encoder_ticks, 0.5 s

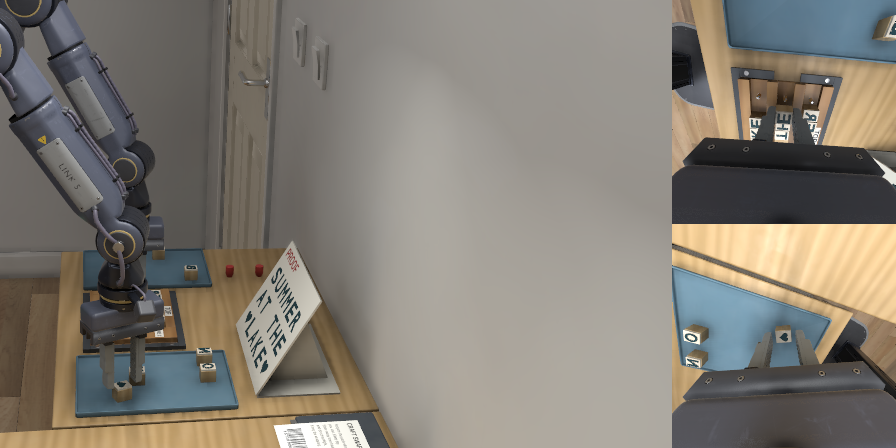R joints -29 48 -32 104 6 35 58, 459 -162 44, 0 0 -100, -84 -55 0, 33. L joints -28 44 -27 111 -3 32 109, 429 157 46, 0 0 -100, 99 17 0, 23. Torso joints 497. Base. Camera 644 -1494 796, 8 93 -35, 100 -6 8
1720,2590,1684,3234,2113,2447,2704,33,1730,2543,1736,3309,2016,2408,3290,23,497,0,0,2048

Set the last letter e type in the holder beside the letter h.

1735,2615,1694,3234,2121,2418,2702,0,1737,2574,1744,3301,2024,2387,3293,38,497,0,0,2048
